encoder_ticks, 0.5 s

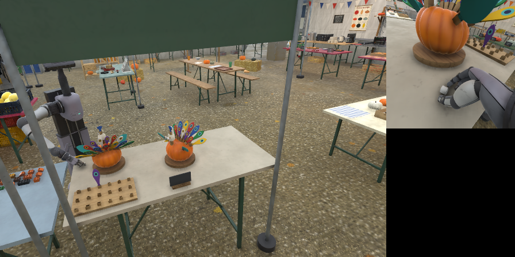R joints 97 60 41 90 13 -11 -56, 529 -201 13, -2 60 -80, 100 3 0, 16, tips 13 19 105, 12 59 105, 6 37 62, -8 34 55. Torso joints 770. Base. Camera 2092 -711 936, -60 68 -43, 76 64 -5
3156,2728,2518,3072,2198,1925,1412,16,13,19,105,12,59,105,6,37,62,-8,34,55,770,0,0,2048

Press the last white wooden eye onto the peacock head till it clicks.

3087,2746,2587,3037,2223,1870,1389,16,13,19,105,12,59,105,6,37,62,-8,34,55,770,0,0,2048
